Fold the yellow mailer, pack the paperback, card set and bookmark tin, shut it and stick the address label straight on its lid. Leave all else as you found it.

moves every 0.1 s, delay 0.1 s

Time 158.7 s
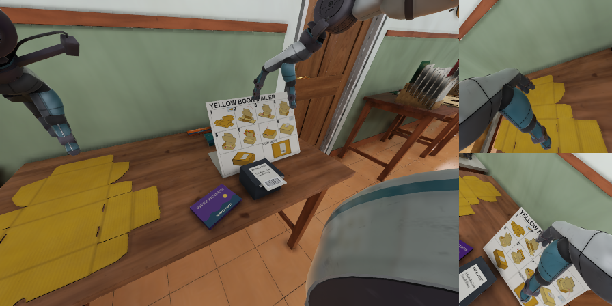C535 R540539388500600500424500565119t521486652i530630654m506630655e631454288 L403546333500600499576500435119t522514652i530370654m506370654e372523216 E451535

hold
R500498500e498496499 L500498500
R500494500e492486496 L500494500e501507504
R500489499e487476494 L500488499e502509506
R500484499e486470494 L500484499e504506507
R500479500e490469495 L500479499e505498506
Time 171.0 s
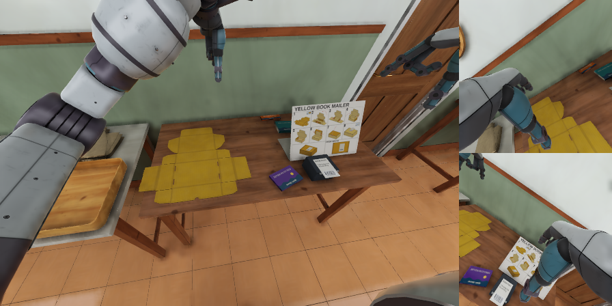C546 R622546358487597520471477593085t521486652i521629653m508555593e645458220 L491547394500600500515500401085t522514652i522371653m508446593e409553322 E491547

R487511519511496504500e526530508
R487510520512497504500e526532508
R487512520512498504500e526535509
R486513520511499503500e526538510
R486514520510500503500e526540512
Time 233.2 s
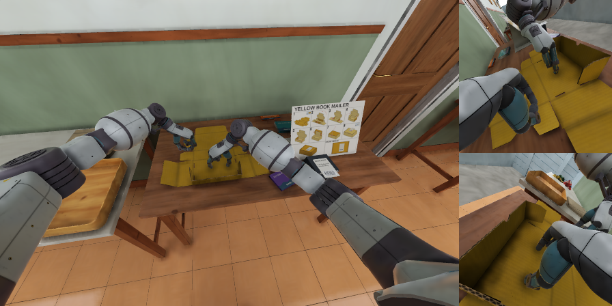C546 R487663382499600500401499484047t522512653i521603655m508554593e590619310 L443657403502599487401500483000t524451633i528436635m508446592e389578305 E491547

Rt497500500 Lm500500496
Lm500500496
Li500501499
Lm500499498
Rt497498500i502504500 Lm500499499
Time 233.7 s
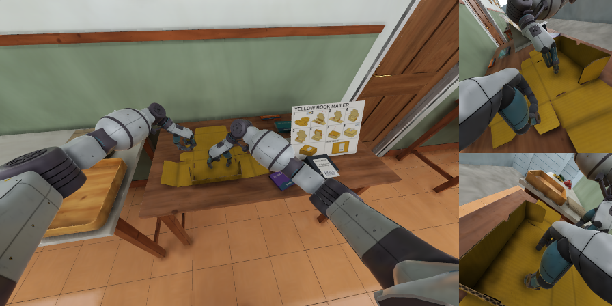C546 R487663382499600500401500484047t522512653i521604655m508554593e590619310 L443657403502599487401500483000t524452633i528435635m509446585e390578306 E491547

R501507500 Lt500505501i499494501m500500501
R501502500t498499500i501500498 Lt500514500i498483501m500500503
R500492501t500504494i501495492 L498499501t500520501i497477500
R501482505t502509486i501490486 L496498500t501517499i498480499m500500503
R505476519t503511481i502490483 L493500497502500499500t501511500m500500505
R512480532500500501500t502507487i501496492 L492505494503500498500t500504500
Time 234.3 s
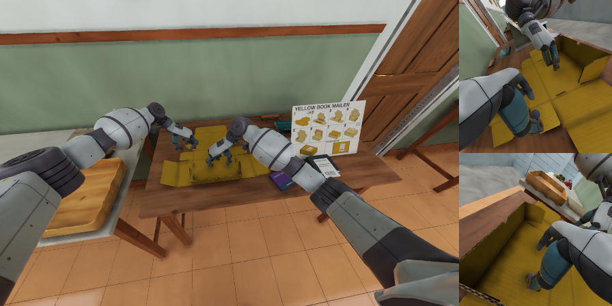C546 R488659382500600500401500483035t523519644i523596644m508554593e590617312 L442656403502599487401500483022t524471633i525412635m509446589e388578304 E491547

R528492540499500503500t501504492i501497494 L490509494504500498500i500499500
R542502541499500506500t500506497i500498501m500500499 L492508495505500498500
R552511537499500507500t501513496i501490499m500500496 L492508495505500499500
R551512532499501507500t500500499i500499499m501500500 L493506495504500498500
R546512527500501505500t500499502i500498498m500500499 L492505496504500498500
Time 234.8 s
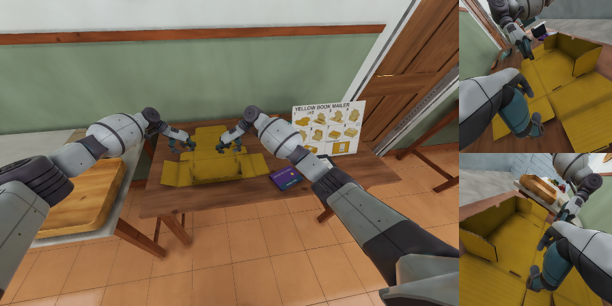C546 R505657401492600498402492483019t524532632i525588637m508554591e592611316 L438660400505600495401504483026t524474633i525409635m509446593e382581298 E491547

R540511524500501504500t500495501m500500502e506490505 L492507495504500498500
R532510521500500503500t500497501i500501500 L494507496504500499500
R527509518500500503500 L494507497503500499500
R514513510 L498515498
R504518502 L501523498e505509501
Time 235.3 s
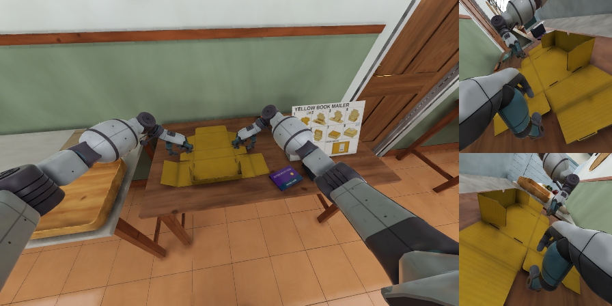C546 R522663413484599497403484484025t524526634i525589635m509554593e592608319 L435663399508600501402508484026t524474633i525409635m509446593e379584294 E491547

R498518499 L502521500e507507502
R499514499 L500514501e505505501
R500508501 L500508501e504503500
R499507499 L501508499
R496506499 L503505500
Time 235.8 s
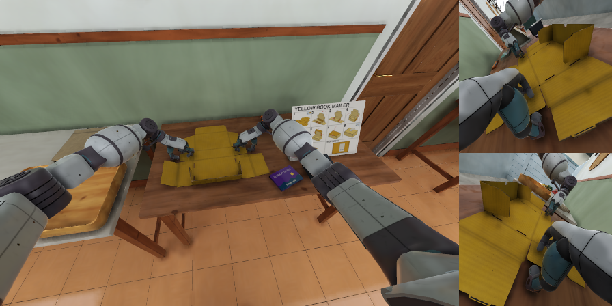C546 R522669413485599498403484484025t524527633i525590635m509554593e590609319 L435670399508600501402508484025t523473633i525409635m509446593e381586295 E491547

R493506499 L506505501
R492505499 L508504501500500498500t501501501
R492505499 L507504501501500495500i499500501
R493505499 L506503501501500494500
R493505499t500499501 L505503501501500494500
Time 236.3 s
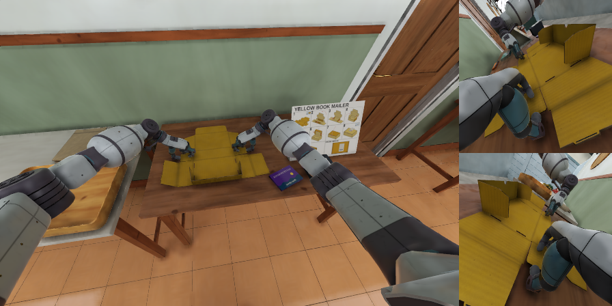C546 R520669413485599498402485484025t524526633i525590635m509554593e589609319 L437670400511599502402511484026t524474633i525410635m509446593e382588295 E491547

R494505499
L505504501t501499500
hold
Lt501498500
Rt501502501 L505505500
R495504499t501502500 L505504500
R495503499 L505503500t500497499
R495501499 L505500500
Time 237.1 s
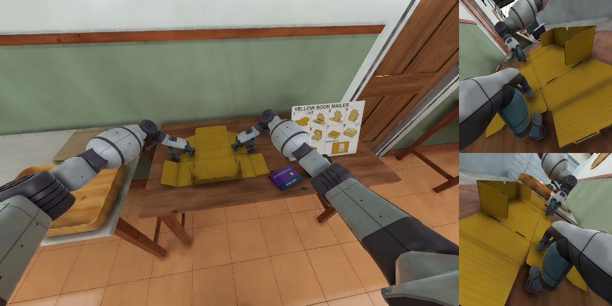C546 R520668413486599498402485484027t524525634i525590635m509554593e589609319 L438669400514599502402514484027t524476634i525410636m509446593e381589294 E491547

R495498499t501503500 L505498500500500498500
R495494499 L505494501t501496499
R494490499t500504499 L506490500
R494488499500500502500 L507486500500501498500t500495498
R493487499499500503500 L507486500500501497500
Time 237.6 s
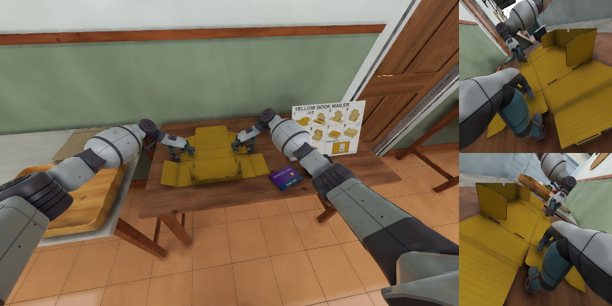C546 R519665412485599498403485484027t525524634i525590635m509554593e590609318 L438666400515599502403515483028t525476635i525410636m509446593e380588293 E491547

R493487499498500507500t499505498 L508486501501500493500t500494497e498499499
R492486499498500511500 L509485501502500489500
R491486498498500515500t499505499 L510485501502500485500t500494497
R490486498497500517500 L511486501502501483500
R489487499497500516500t500504500 L512488502502501483500t499496499
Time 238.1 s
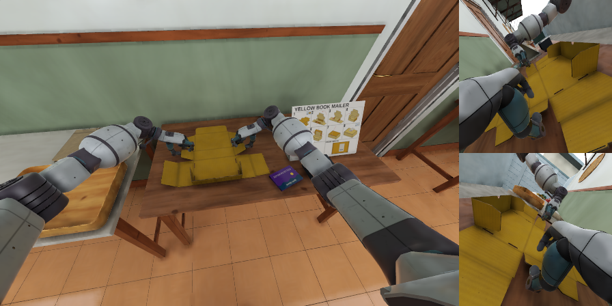C546 R516657412469595495406468485025t524526632i525590635m509554593e590611318 L441658400531595505406531484025t524473631i525410636m509446593e379590292 E491547

R488487499497500515500 L513488502502500484500t500497501
R487487498498500512500t500502500 L514488502502500487500
R486486498499500509500 L515487502502500491500t500500502
R483489497t500499500 L517489503501500495500t500503502
R480496496500500502500e494502500 L520496503t500504501e506500505
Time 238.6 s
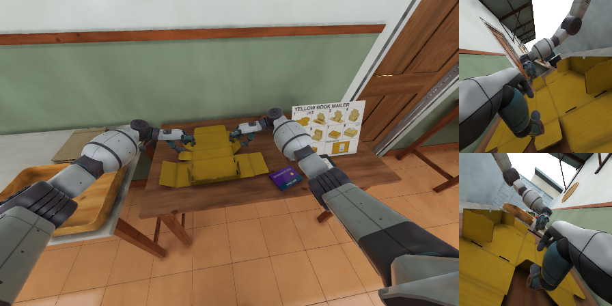C546 R509650411450586492415449486022t524530633i525590635m509554593e586613316 L448651401550586508415551486022t524470632i525410636m509446593e382595290 E491547

R478503496t500497501e493503500 L523502504e508501506
R477507497 L523506504e509503506
R478510497 L522510503e511506506
R480513497 L519513503
R484515497 L516515503
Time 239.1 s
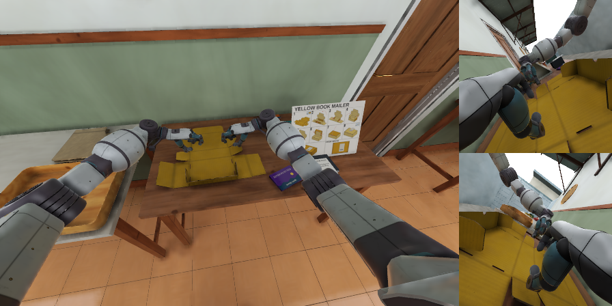C546 R498652409449586492415449486025t524527633i525590635m509554593e581615316 L459652403551586508415551486025t524474633i525410636m509446593e387596293 E491547

R487517498 L513517502
R489516498499500501500 L511515502500500499500
R491512498499500503500 L509512501501500497500
R492509498499500504500 L508509501501500496500
R493507499500500505500 L507508500501500495500
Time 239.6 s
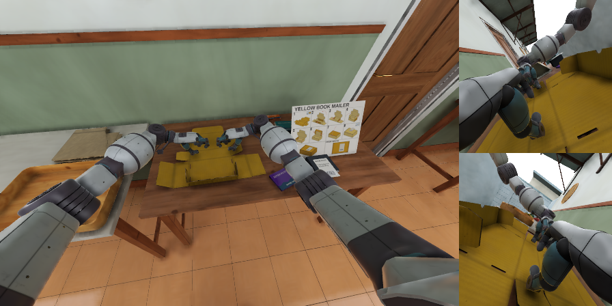C546 R492659408447584491417446487025t524527633i525590635m509554593e576617316 L466659404553584508417554486025t524474633i525410636m509446593e393601295 E491547

R495506499500500504500 L505506501501500496500
R497506499 L504506501
Rt500499500
R499502500
hold
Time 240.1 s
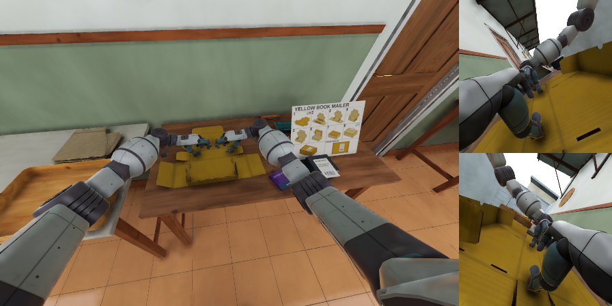C546 R490661408444582491419443486025t524527633i525590635m509554593e573618316 L468661405557582509419558487025t524474633i525410636m509446593e396603295 E491547

hold
L500501500
Rt501499500
hold
L500500499
